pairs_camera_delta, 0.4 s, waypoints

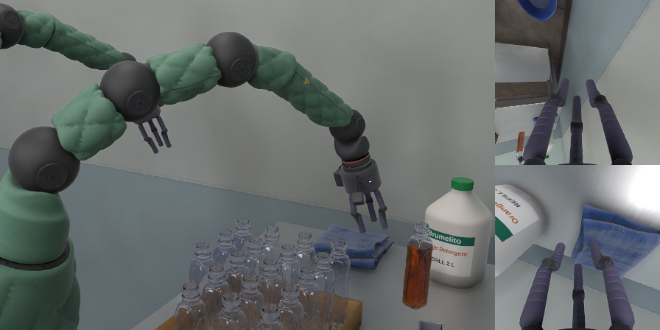R 288 132 1449, 30 89 34, -91 38 -19, 45. L -244 -57 1775, 34 83 44, -25 -38 89, 32. Camera 621, 2 -96 -28

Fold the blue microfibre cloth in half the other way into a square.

R: position x=-6 y=+21 z=-17 rotation rx=-13.9 ry=-11.2 rz=-8.5 grip=-3 | L: position x=+0 y=+0 z=+0
